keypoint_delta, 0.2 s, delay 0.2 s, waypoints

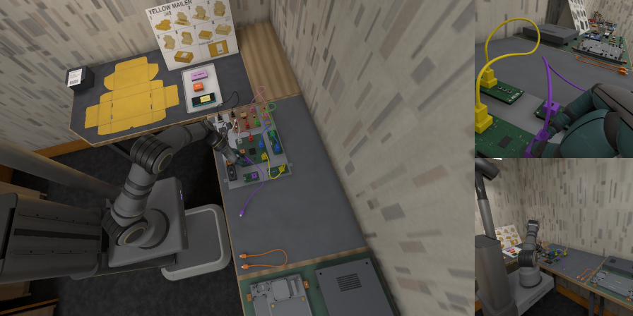R -75 861 361, 58 81 9, 25 -8 -96, 2, tips 16 29 104, 14 49 105, 5 38 52. Base. Camera 903, -11 91 39, 99 12 0

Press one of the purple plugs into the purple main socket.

R502504500500500496497500504t499523490i504477489m500500500 B499500500
